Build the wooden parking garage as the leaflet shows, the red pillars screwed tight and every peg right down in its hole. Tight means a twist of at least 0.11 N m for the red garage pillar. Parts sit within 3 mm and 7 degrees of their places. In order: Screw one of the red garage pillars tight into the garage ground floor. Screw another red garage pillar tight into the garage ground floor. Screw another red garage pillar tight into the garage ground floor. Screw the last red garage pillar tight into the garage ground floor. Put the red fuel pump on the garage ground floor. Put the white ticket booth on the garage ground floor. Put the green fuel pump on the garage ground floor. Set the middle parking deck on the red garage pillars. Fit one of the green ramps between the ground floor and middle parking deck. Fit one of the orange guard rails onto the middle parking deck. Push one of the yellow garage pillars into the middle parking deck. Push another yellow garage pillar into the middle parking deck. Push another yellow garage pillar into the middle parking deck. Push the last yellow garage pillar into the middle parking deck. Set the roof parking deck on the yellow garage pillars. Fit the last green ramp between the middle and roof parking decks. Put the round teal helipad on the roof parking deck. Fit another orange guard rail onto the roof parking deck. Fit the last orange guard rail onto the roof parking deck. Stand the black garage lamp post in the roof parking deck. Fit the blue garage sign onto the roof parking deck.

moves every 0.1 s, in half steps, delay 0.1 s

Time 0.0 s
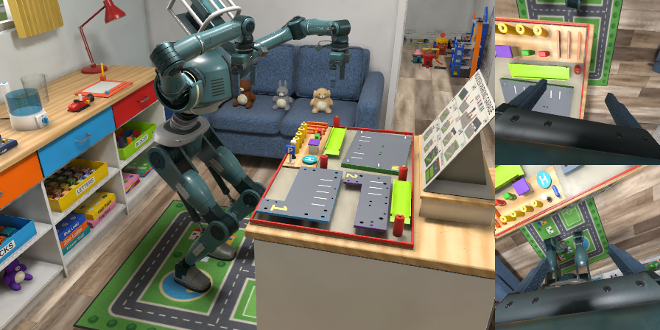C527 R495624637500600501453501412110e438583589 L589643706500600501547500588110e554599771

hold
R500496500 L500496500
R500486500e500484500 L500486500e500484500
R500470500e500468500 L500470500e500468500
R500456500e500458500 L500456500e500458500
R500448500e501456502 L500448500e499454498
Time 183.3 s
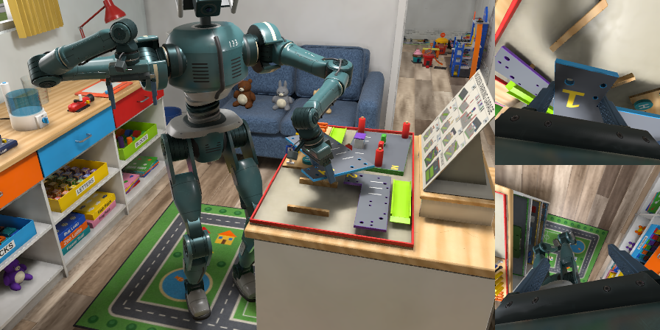C527 R413614575500600500402500478110e345589589 L560672565531594516453501588074e576608624

L584494557503452500500
L583494561503454500500
L581496563504454499500
L578496565504454499500
L575496568504454502500
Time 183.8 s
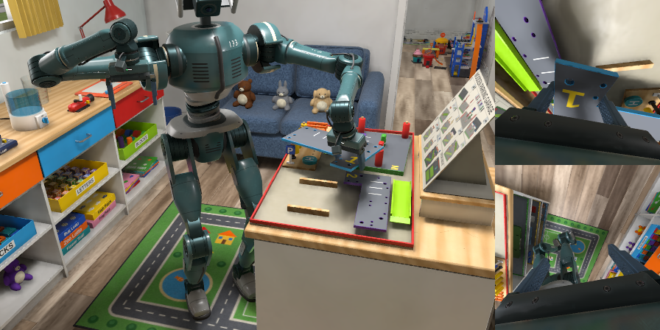C527 R413614575500600500402500478110e345589589 L580671579523593527422501563074e584607636

L573496572504454502500
L570496574504454502500
L567496577503454500500
L564496580501454502500
L560496581503454503500
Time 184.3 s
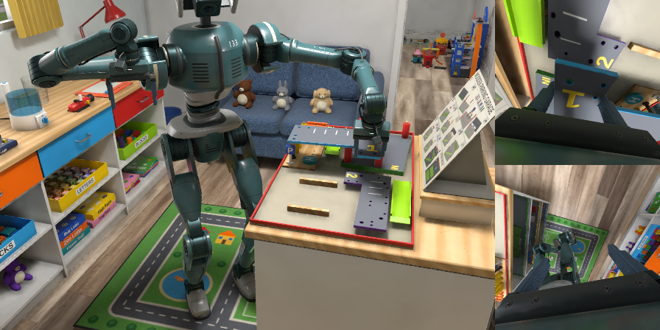C527 R413614575500600500402500478110e345589589 L599671598509593535403500524074e591606653

L558494582503454503500
L556494583504454502500
L553496586503454503500
L549496587501452502500
L546496586501450502500
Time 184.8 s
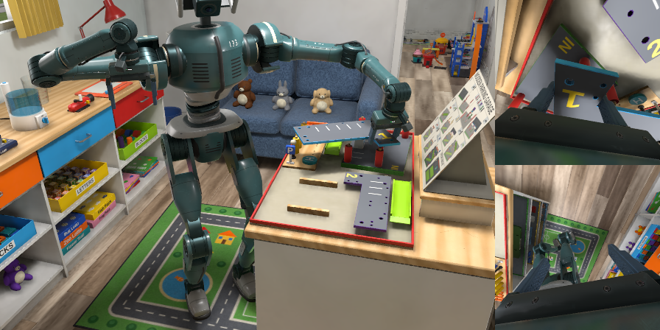C527 R413614575500600500402500478110e345589589 L615670621492593536402499480074e594604670

L543496589503450503500
L539496590503450503500
L534494591501450502500
L532494591500450503500
L530496589500450503500
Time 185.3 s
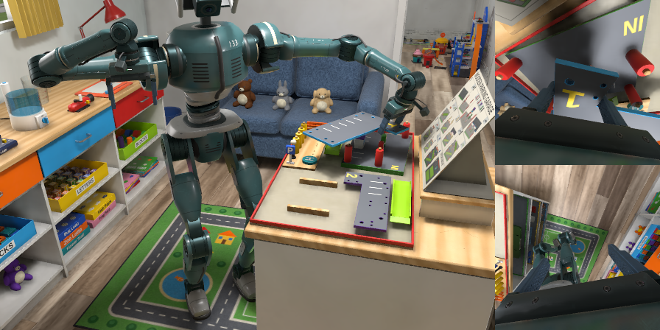C527 R413614575500600500402500478110e345589589 L626669644477593529422500437074e593602686

L528496586500450503500
L525500583500452503500
L523506574500458503500
L516518547500474503500
L507526520500490503500
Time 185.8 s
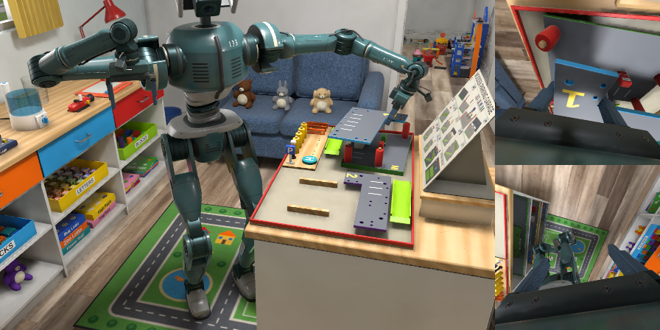C527 R413614575500600500402500478110e345589589 L634670668466593515460500408074e590599697

L500520503
hold
hold
hold
hold
L499496498497498503500
